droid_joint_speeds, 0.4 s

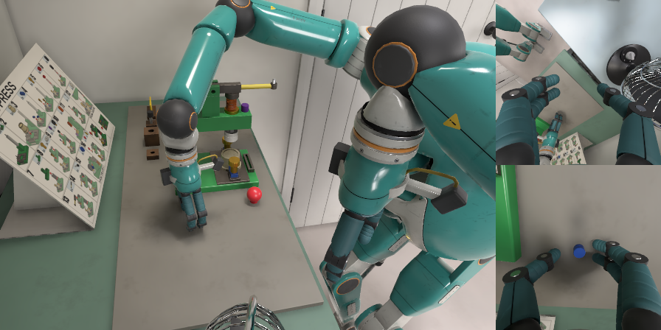R joints 125 52 -109 87 114 -63 -44, 554 -123 30, -4 7 -100, -8 99 7, 47, tips 0 -36 145, 12 29 147, -12 29 147. L joints 110 74 -47 107 110 -114 -79, 445 224 269, 0 0 -100, 81 58 0, 56, tips 0 37 145, 12 -36 146, -12 -36 147. Torso joints 399. Base. Camera 674 430 599, -33 -72 -61, -92 38 5

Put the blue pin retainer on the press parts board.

[0.11, 0.03, 0.05, 0.02, 0.03, -0.15, 0.02, 0.63, 0.000, 0.014, 0.003, 0.000, 0.000, 0.000, 0.000, 0.000, 0.000, 0.00, 0.00, 0.00, 0.01, 0.00, 0.00, 0.00, 0.55, 0.000, 0.000, 0.000, 0.000, 0.000, 0.000, 0.000, 0.000, 0.000, 0.000, 0.000, 0.000, 0.000]
